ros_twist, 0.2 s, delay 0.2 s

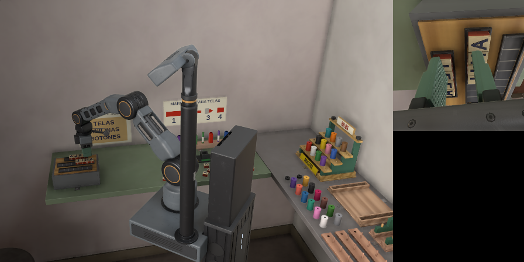R 601 -59 124, 0 1 -100, -75 66 0, 33. Base. Camera -564 1139 1095, 39 -79 -47, -89 -45 3

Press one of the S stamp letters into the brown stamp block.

twist: {linear: {x: -0.252, y: -0.124, z: 0.000}, angular: {x: 0.01, y: 0.00, z: 0.42}}
gripper: {position: 0.033}
cmd_vel: {linear: {x: 0.000, y: 0.000}, angular: {z: 0.00}}
